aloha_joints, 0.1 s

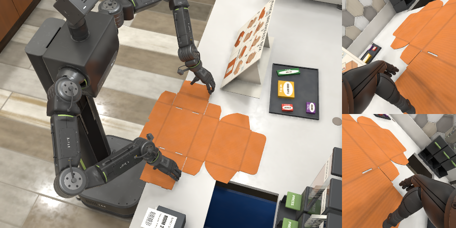R joints 49 64 -80 122 31 -61 66, 434 -224 932, -10 -1 -99, 99 9 -10, 81, tips 13 -10 103, 18 89 104, 4 89 105, -11 90 102, -24 88 86. L joints 86 60 -122 117 35 -45 74, 458 231 930, -10 2 -99, -98 18 10, 81, tips 13 11 103, 18 -89 104, 3 -90 105, -11 -90 102, -24 -88 86. Torso joints 839. Base. Camera 698 -845 2323, -20 53 -83, 95 30 -3
[1.501, 1.048, -2.130, 2.037, 0.613, -0.789, 1.289, 1.00, 0.013, 0.011, 0.103, 0.018, -0.089, 0.104, 0.003, -0.090, 0.105, -0.011, -0.090, 0.102, -0.024, -0.088, 0.086, 0.861, 1.119, -1.403, 2.135, 0.547, -1.068, 1.150, 1.00, 0.013, -0.010, 0.103, 0.018, 0.089, 0.104, 0.004, 0.089, 0.105, -0.011, 0.090, 0.102, -0.024, 0.088, 0.086, 0.839, 0.000, 0.000, 0.000]

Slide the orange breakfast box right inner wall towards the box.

[1.480, 1.030, -2.127, 2.012, 0.599, -0.777, 1.301, 1.00, 0.013, 0.010, 0.103, 0.018, -0.089, 0.104, 0.003, -0.089, 0.105, -0.011, -0.090, 0.102, -0.024, -0.088, 0.086, 0.853, 1.111, -1.407, 2.107, 0.539, -1.046, 1.145, 1.00, 0.013, -0.010, 0.103, 0.018, 0.089, 0.104, 0.004, 0.089, 0.105, -0.011, 0.090, 0.102, -0.024, 0.088, 0.086, 0.839, 0.000, 0.000, 0.000]
